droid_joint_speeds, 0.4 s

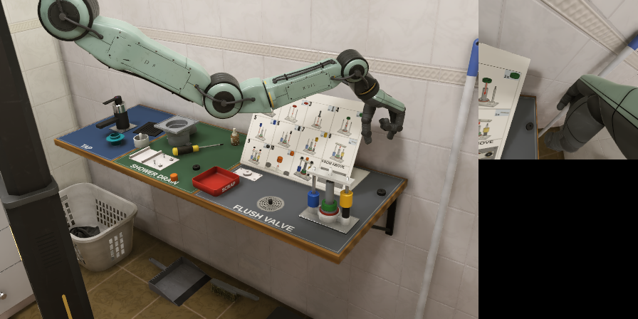R joints 27 49 55 8 -69 -13, 799 -319 213, -1 1 -100, 97 -26 -2, 34, tips 19 19 149, 20 92 150, 8 53 90, -14 48 80. Torso joints 776. Base. Camera -185 -1135 802, 46 75 -47, 84 -55 -6

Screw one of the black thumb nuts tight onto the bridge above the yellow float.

[-0.08, 0.23, -0.47, -0.18, 0.27, 0.28, 0.73, 0.000, 0.004, 0.000, 0.000, 0.000, 0.000, 0.000, -0.002, 0.002, 0.003, -0.001, 0.001, 0.000, 0.000, 0.000, 0.000]
